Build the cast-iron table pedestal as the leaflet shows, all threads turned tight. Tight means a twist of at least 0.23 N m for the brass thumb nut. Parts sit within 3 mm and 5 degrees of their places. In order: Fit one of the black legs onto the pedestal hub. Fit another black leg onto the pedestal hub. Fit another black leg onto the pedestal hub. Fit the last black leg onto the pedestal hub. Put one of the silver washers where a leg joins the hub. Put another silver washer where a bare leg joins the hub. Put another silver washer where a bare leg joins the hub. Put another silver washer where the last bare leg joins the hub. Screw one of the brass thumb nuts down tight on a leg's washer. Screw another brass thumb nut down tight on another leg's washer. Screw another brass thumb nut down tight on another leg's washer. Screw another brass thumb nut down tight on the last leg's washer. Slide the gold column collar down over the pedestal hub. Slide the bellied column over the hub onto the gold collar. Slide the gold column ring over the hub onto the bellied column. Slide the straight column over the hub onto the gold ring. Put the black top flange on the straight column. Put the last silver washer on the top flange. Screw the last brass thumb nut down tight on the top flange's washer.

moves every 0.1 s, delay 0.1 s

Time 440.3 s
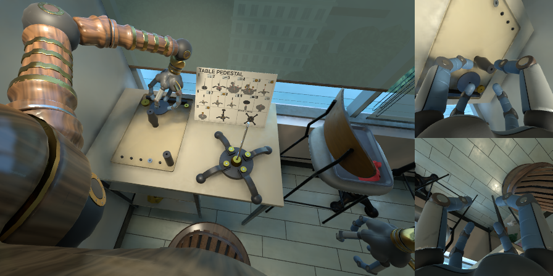C557 R637690259500600500405500531080t500450679i550500679m500550679r450500679e654571168 L436661413454586479474464411072t500546679i546500679m500454679r454500679e402553367

L461512496e481504491
L480517498
L493512499
hold
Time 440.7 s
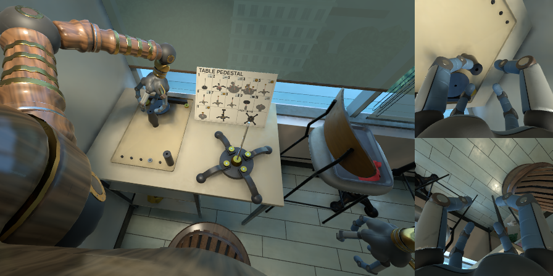C557 R637690259500600500405500531080t500450679i550500679m500550679r450500679e655571168 L422666412454586479474464411072t500546679i546500679m500454679r454500679e392553363

hold
hold
L499499499
hold
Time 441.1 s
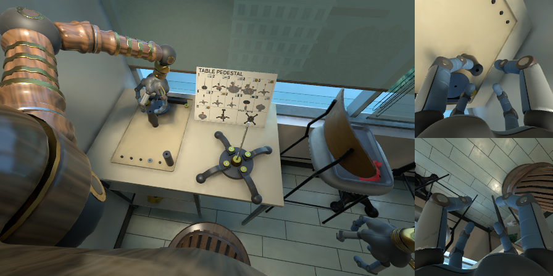C557 R637690259500600500405500531080t500450679i550500679m500550679r450500679e654571168 L422667412453586479474464411072t500546679i546500679m500454679r454500679e391553363

L499507500500499500500
L499519500
L498530499
L498535499e509525505
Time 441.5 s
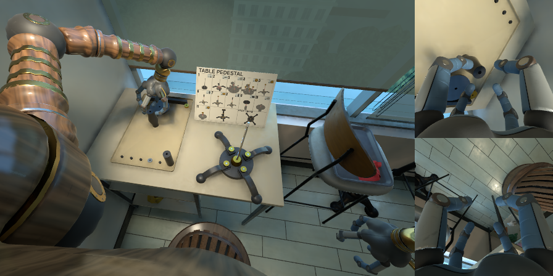C557 R637690259500600500405500531080t500450679i550500679m500550679r450500679e654571168 L422672412453586478475464410072t500546679i546500679m500454679r454500679e392557363

L499535499e510524505
L499532499e509523504
L499527499e508519503
L500519499
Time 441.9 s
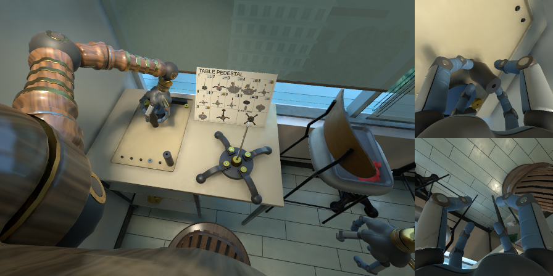C557 R637690259500600500405500531080t500450679i550500679m500550679r450500679e654571168 L421688412453586478475463410072t500546679i546500679m500454679r454500679e395567365

L499509499
L499503499500500500500
hold
hold
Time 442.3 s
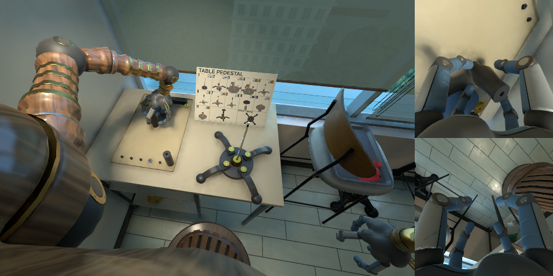C557 R637690259500600500405500531080t500450679i550500679m500550679r450500679e654571168 L422692412453586478475463410072t500546679i546500679m500454679r454500679e396571365

L499500499
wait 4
Lt500495500i494500500m500506500r505500500
Lt500489500i489500500m500511500r511500500
Lt500488500i488500500m500512500r512500500
Lt500488500i488500500m500513500r512500500
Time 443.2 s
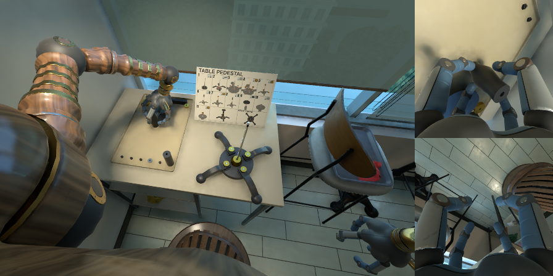C557 R637690259500600500405500531080t500450679i550500679m500550679r450500679e654571168 L421692412453586478475463410057t500538679i539500679m500461679r461500679e396571365

Lt500501500i495500500m500513500r512500500
Lt500492496i488500495m500510495r511500495
Lt500483491i476500487m500521487r522500487
Lt500475487i467500481m500529481r531499481
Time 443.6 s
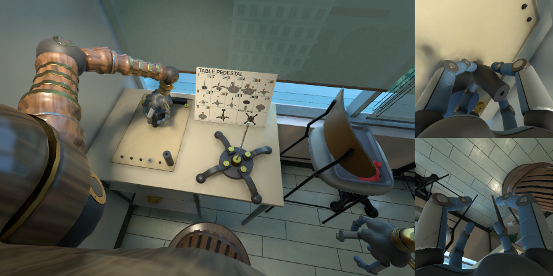C557 R637690259500600500405500531080t500450679i550500679m500550679r450500679e654571168 L421692412453586478475463410050t500536679i536500680m500467680r466500680e396571365

L499500499t500477488m500529483
Lt500478489i469500483m500529484r529501483
L500495499
L500488499
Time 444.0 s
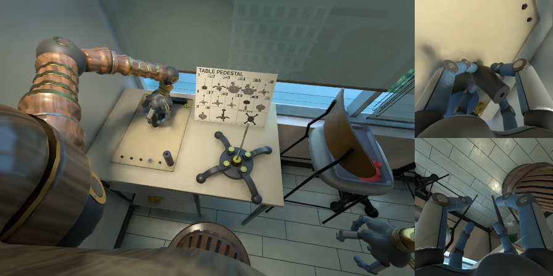C557 R637690259500600500405500531080t500450679i550500679m500550679r450500679e654571168 L422692412453586478475463410048t500534678i535500679m500467678r467499678e396571365

L503477499501499500500
L510465499501498500500e500479501
L524458497501495499500e507476505
L541460494501491499500r529502485e514484507
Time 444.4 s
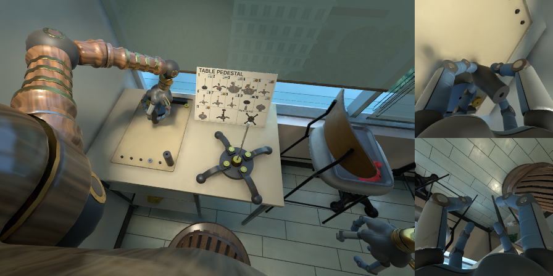C557 R637690259500600500405500531080t500450679i550500679m500550679r450500679e655570168 L425681411454586478477464409048t500534678i535500679m500466678r467499678e395565364

L551463492501488498500e520487509
L553463489501488498500e521486509
L552462486501488498500e520486508
L551462483501487498500e519487507
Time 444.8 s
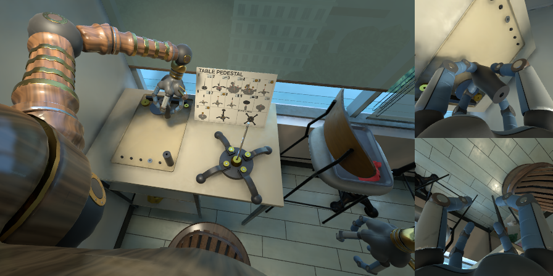C557 R637690259500600500405500531080t500450679i550500679m500550679r450500679e654571168 L447666408461588473492467406048t500534678i535500679m500466678r467499678e401558367

L549461481501487499500e518488506
L547462478500487499500e517488505
L546461475500487498500e516484504
L545461473499486498500e515484503
